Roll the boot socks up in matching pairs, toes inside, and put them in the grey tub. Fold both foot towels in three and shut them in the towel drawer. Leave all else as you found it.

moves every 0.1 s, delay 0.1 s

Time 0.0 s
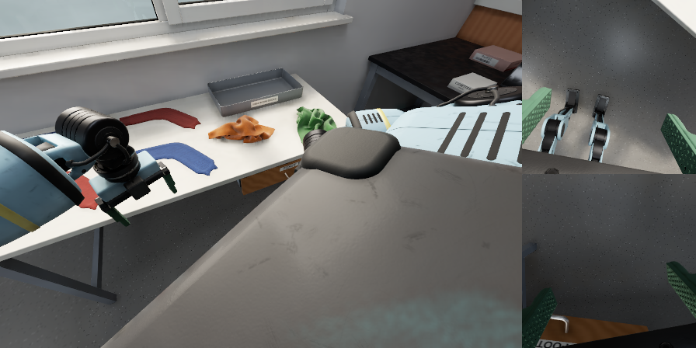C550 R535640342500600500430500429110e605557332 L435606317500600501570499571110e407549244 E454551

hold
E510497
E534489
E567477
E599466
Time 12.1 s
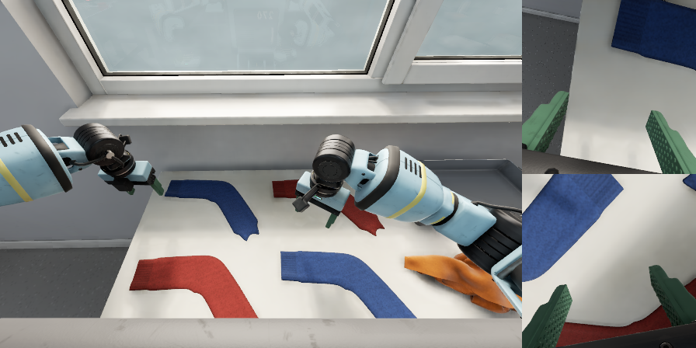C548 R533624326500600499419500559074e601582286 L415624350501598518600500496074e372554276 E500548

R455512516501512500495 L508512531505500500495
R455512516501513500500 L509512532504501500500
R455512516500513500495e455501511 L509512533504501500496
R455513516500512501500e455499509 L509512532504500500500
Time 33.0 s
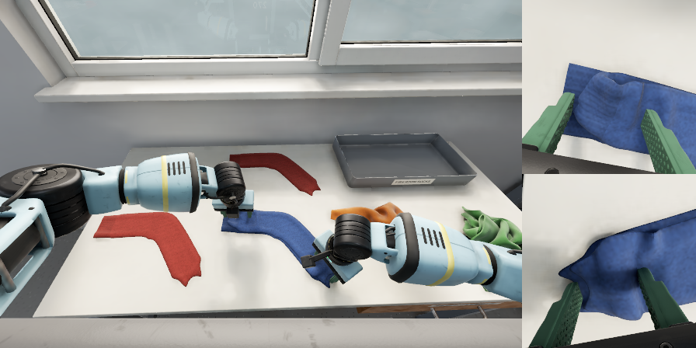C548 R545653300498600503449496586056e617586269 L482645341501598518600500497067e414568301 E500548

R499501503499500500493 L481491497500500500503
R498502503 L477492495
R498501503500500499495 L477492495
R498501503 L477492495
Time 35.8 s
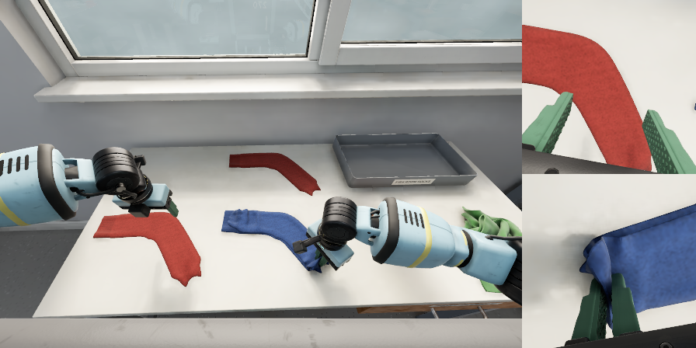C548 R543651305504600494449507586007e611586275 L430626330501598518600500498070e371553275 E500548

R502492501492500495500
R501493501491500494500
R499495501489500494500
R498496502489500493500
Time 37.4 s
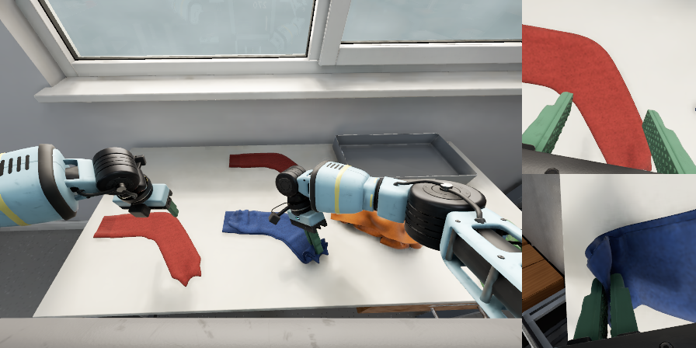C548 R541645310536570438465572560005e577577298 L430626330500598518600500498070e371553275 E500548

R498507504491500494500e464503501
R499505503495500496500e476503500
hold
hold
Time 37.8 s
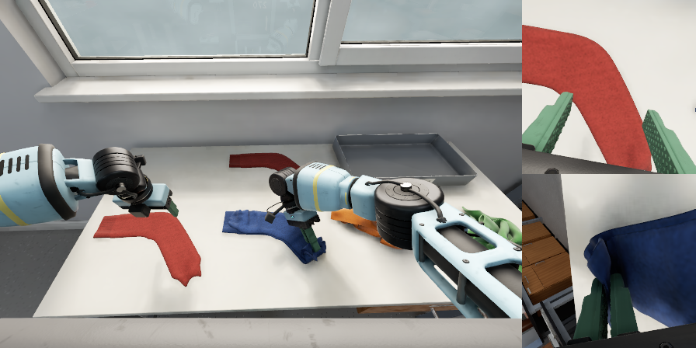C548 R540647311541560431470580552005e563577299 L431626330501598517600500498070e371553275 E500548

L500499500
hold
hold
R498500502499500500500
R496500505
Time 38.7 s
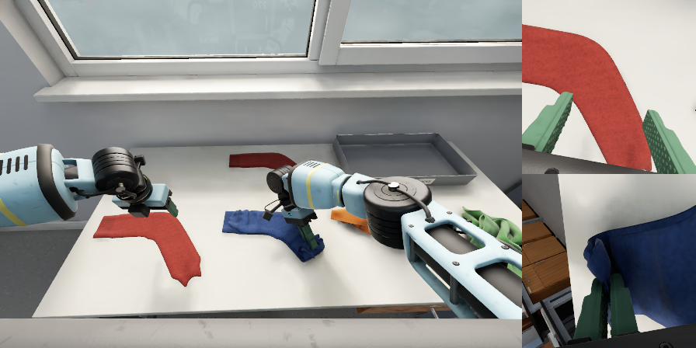C548 R538647314541560431469580552005e558576299 L430626330501598518600500498070e371553275 E500548

hold
R499500501500500500500
hold
hold
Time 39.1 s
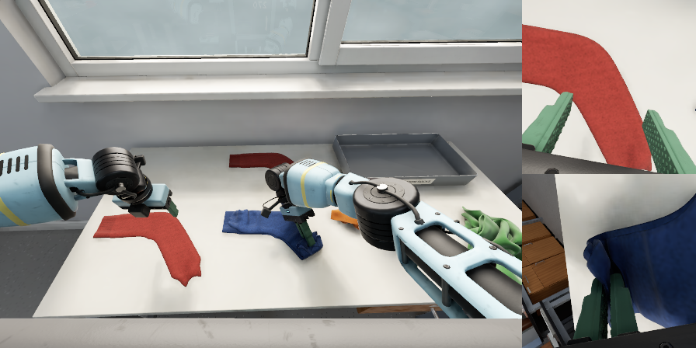C548 R537647316540560431469580552005e554577299 L430626330501598518600500498070e371553275 E500548

R500500500500500500510
R500500500500500500504
R500499500500500500507
R501498499
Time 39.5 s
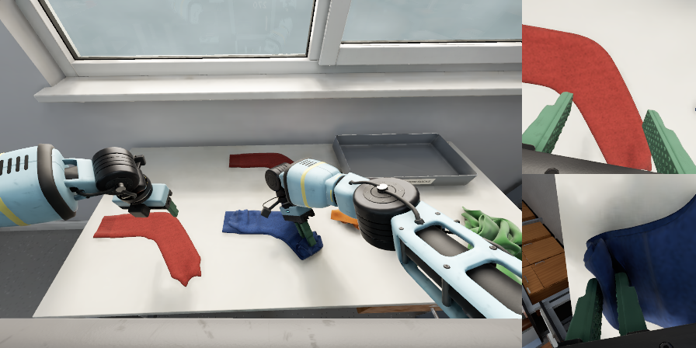C548 R537647316540560431469580552009e554577299 L430626330501598518600500498070e371553275 E500548

R501497498500500500510
R502497498
R501496498500500500508
R501496498
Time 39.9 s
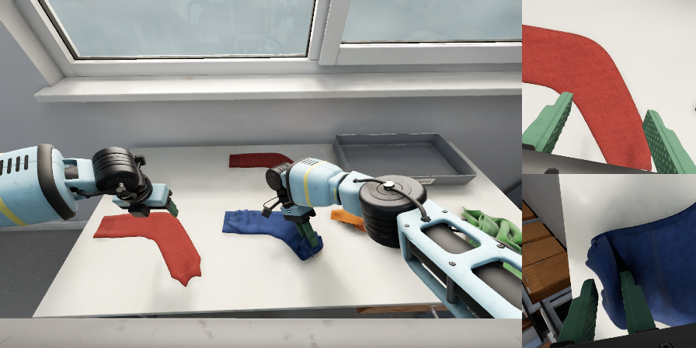C548 R538646315540560431469580552030e556576299 L430626330501598518600500498070e371553275 E500548

R501496497500500500508
R502497497
R502497498499500500508e504495502
R502496498e504494502
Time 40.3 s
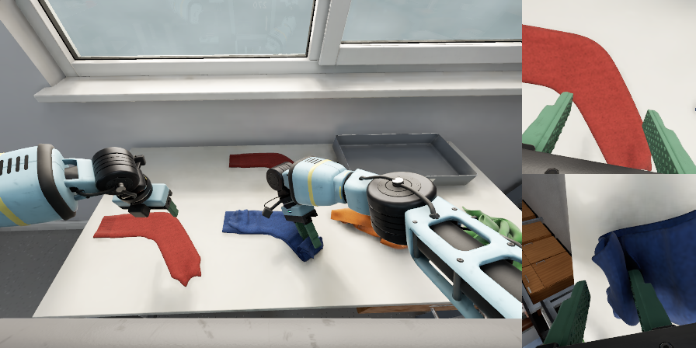C548 R539644314540560431469580552048e560574300 L430626330501598518600500498070e371553275 E500548

R501496498500500500508e505495502
R501496498e506495501
R501497497e504495502
R501498498e502496501
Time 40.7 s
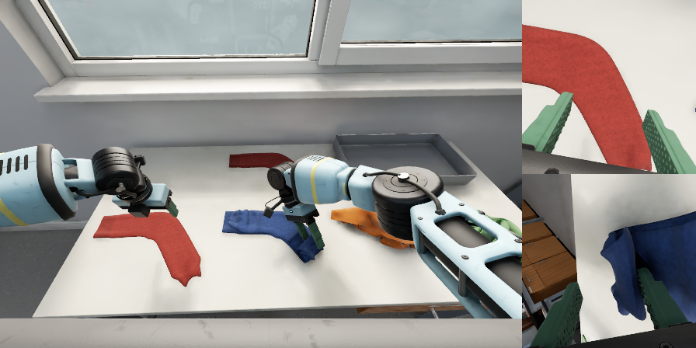C548 R539643313540560431469580552056e562572301 L430626330501598518600500498070e371553275 E500548

hold
hold
hold
R498498503
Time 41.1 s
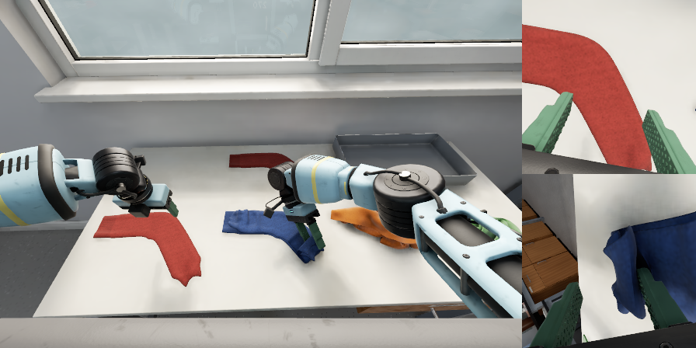C548 R539643313540560431469580552056e562571301 L430626330501598518600500498070e371553275 E500548

R497496505
R497495506
R497495505501500501500
R498494504505500503500
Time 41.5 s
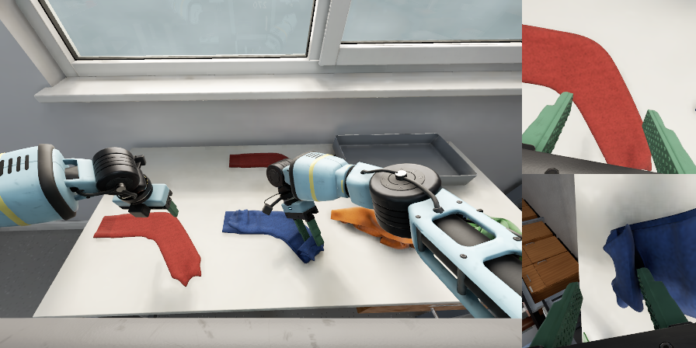C548 R538641315540561431469579552056e560571302 L430626330501598518600500498070e371553275 E500548

R499493503509501505496
R499492502512501507500
R499492501512500508494
R499492502512500507500
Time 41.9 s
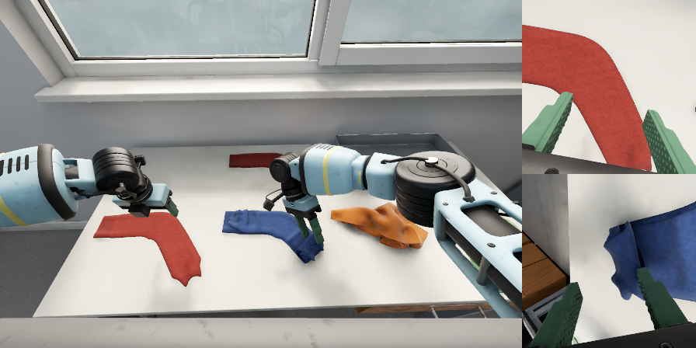C548 R538638316535573441463569563056e569566303 L430626330501598518600500498070e371553275 E500548

R499493502511501507500
R499495501
R500498501502500501500
R499500500
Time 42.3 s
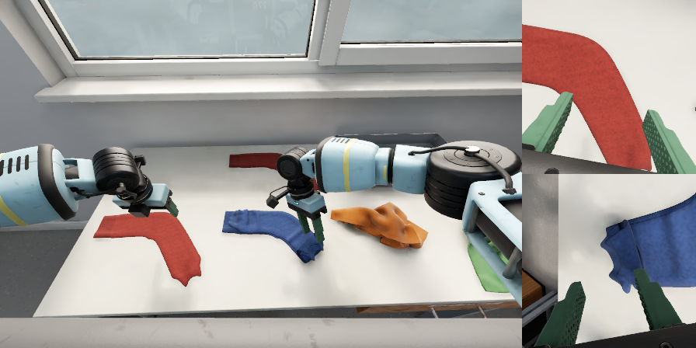C548 R537636317529582450459557571050e579560303 L430626330501598518600500498070e371553275 E500548

hold
hold
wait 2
R501500500 B500501500
R503500499 B501503500
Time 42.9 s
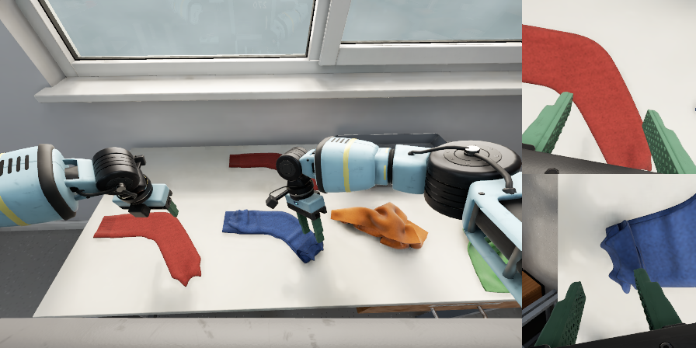C548 R537635317529582450459557571050e579560303 L430626330501598518600500498070e371553275 E500548

R504500498 B502504500
R505500498e505496500 B502505500
R506500498 B502506500
R508500497 B503507500
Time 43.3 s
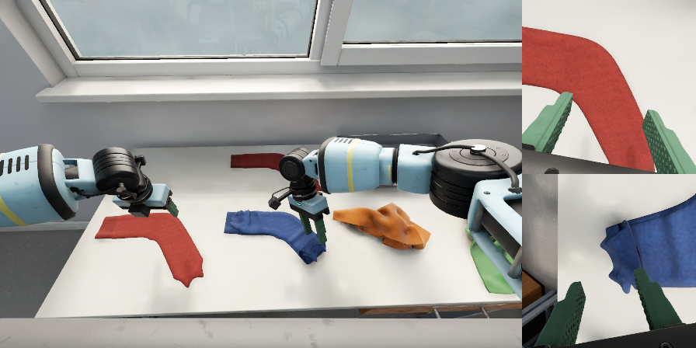C548 R539635315529582450459557571050e581559302 L430626330501598518600500498070e371553275 E500548

R509500497 B503508500
R509500497 B504510500
R510500496 B504511501
R511500496 B504511501
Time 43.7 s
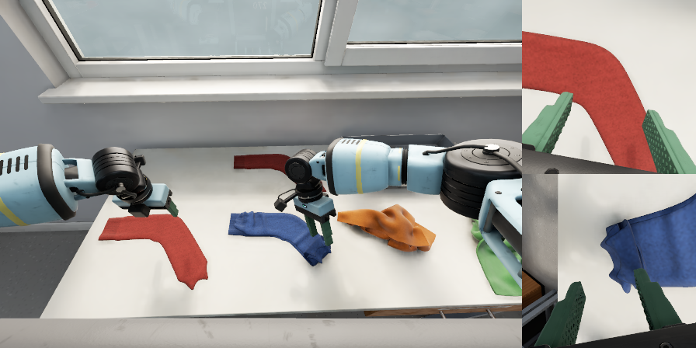C548 R543635314529582450459557571050e584558302 L430626330500598518600500498070e371553275 E500548

R512500495 B505512500
R514500495 B505513500
R514500495 B505514500
R513500494 B505514500
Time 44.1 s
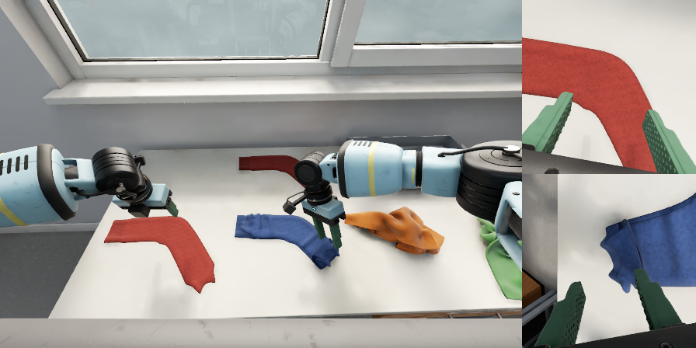C548 R548636312529582450459557571050e590558300 L430626330501598518600500498070e371553275 E500548

R515500494 B506514500
R515500494 B506515501
R516500494e514495495 B506516501
R515500494e514494494 B506516500
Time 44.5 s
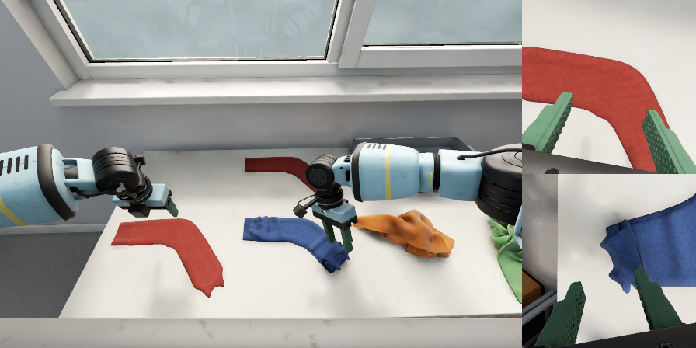C548 R556635309529582450459557571050e597556297 L430626330500598518600500498070e370553275 E500548

R515499494 B506515500
R516500494 B506515500
R517501494 B506516501
R516500494 B506516501
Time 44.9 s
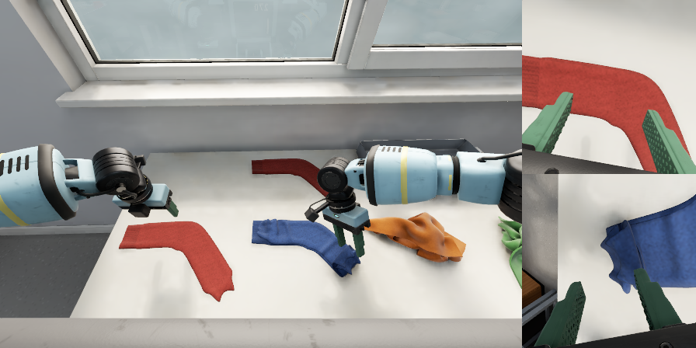C548 R562636307529582450459557571050e602556295 L430626330501598518600500498070e371553275 E500548

R514499494 B506515500
R514500494 B506515500
R515500495 B506514500
R514500495 B506514500
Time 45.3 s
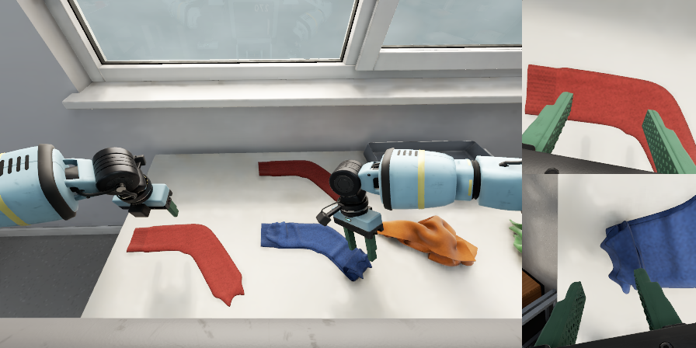C548 R568636304529582450459557571050e608555292 L430626330501598518600500498070e371553275 E500548

R513500495 B505513500
R513500495 B504512501
R512500495 B504511501
R511500495 B504511500
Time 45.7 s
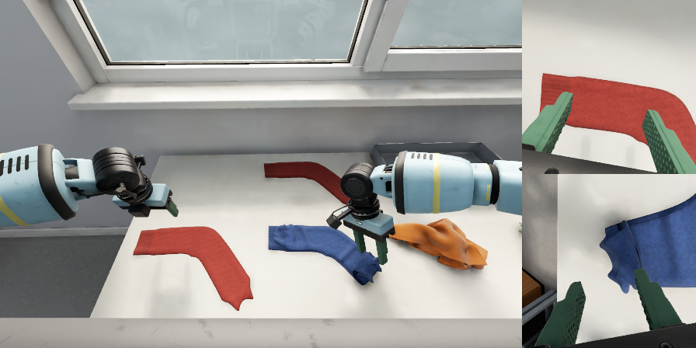C548 R575636302529582450459557571050e613554288 L430626330501598518600500498070e371553275 E500548

R509500497 B504510500
R508500497e506496496 B504509500
R508500497e505496497 B503507500
R507500497 B502506500
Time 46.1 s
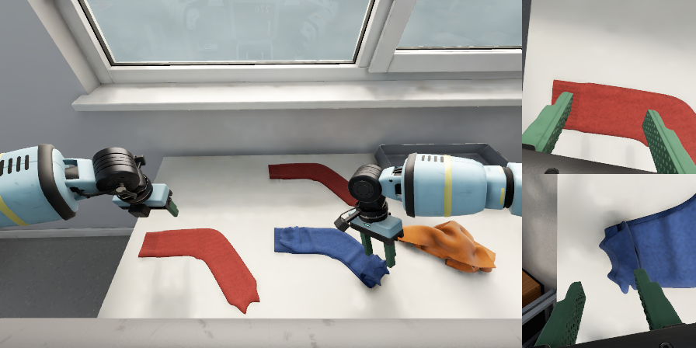C548 R578635300529582450459558571050e616553286 L431626330501598518600500498070e371553275 E500548

R505500498 B502505500
R504500499 B502504500
R503500500 B501503500
hold
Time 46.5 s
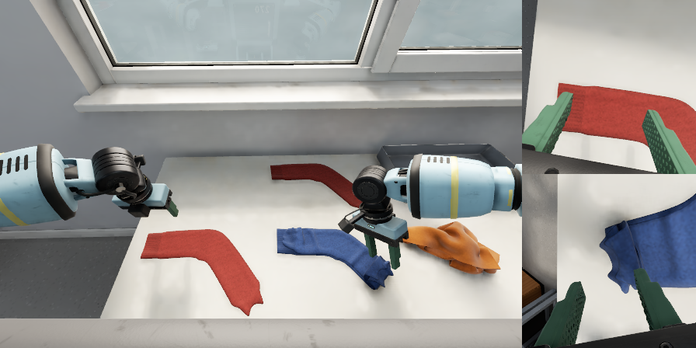C548 R580635299529582450459558571050e617552285 L430626330501598518600500498070e371553275 E500548

hold
R500500499
hold
hold
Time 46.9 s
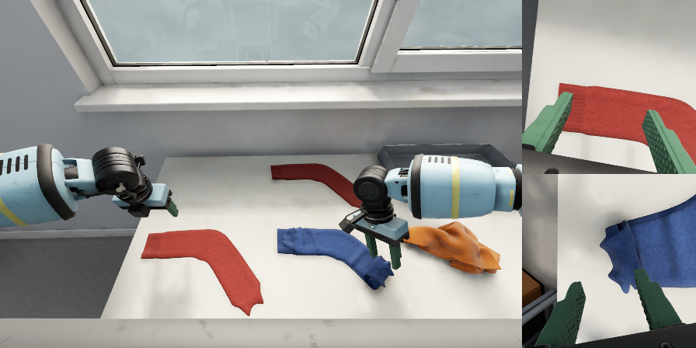C548 R580635299529582450459558571050e617552285 L430626330501598518600500498070e371553275 E500548

R501500499500488506500
R502499498500477511500
R502499498500473513500
R502500499500472513500
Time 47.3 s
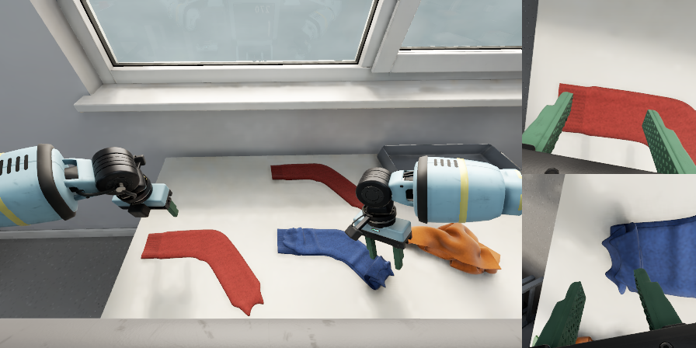C548 R581635299530585457439552559050e618552284 L430626330501598518600500498070e371553275 E500548

R502500499500472513500
R501499499500473513497e511494490
R501499498499473513500
R501499498499472513500
